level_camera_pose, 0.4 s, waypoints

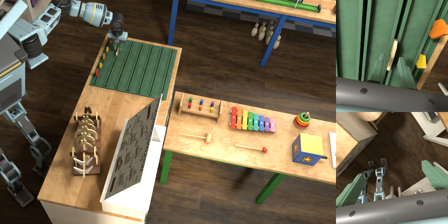R -614 1194 479, 0 100 0, -64 0 -77, 110. L -165 1509 1545, -1 100 0, -98 -1 18, 22. Base. Camera 1567, 8 81 58, 100 -9 0
R346798370500600500436500423110 L459877636499600500402499518022 B500500500

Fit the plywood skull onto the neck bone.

L459882636500600500402500518022
